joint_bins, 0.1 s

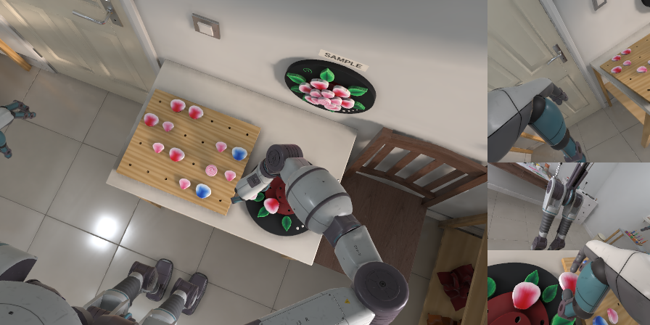R joints 87 53 -107 102 116 -67 -103, 493 -219 85, 3 1 -100, -74 67 -1, 27, tips 24 26 134, 25 90 135, 9 56 78. L joints 49 114 -72 133 47 -26 53, 379 521 235, 1 0 -100, -100 0 -1, 119, tips 22 14 152, 30 -130 154, 6 -130 154. Torso joints 560. Base. Camera 289 -267 1412, 21 8 -97, 36 -93 0

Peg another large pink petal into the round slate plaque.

131 129 124 126 119 108 96 25 128 128 128 128 128 128 128 128 128 128 128 128 128 128 128 128 255 128 128 128 128 128 128 128 128 128 128 128 128 128
